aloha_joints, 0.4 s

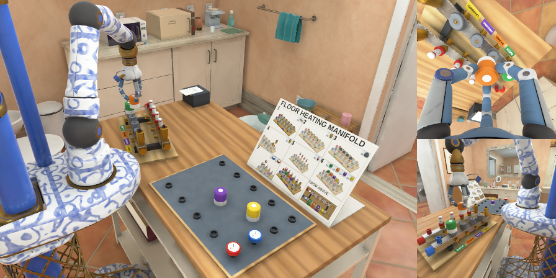R joints -53 22 -4 100 2 59 -43, 355 345 202, -1 0 -100, -1 100 0, 38, tips 0 -26 146, 23 13 146, -24 15 146. Torso joints 592. Base. Camera -97 -944 801, 47 71 -52, 84 -54 1
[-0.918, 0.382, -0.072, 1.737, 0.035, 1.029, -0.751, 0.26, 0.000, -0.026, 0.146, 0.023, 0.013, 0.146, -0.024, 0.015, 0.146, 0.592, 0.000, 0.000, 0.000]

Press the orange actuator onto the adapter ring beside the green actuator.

[-0.951, 0.451, -0.067, 1.755, 0.045, 0.936, -0.743, 0.16, 0.000, -0.010, 0.139, 0.004, 0.002, 0.137, -0.005, 0.001, 0.136, 0.592, 0.000, 0.000, 0.000]
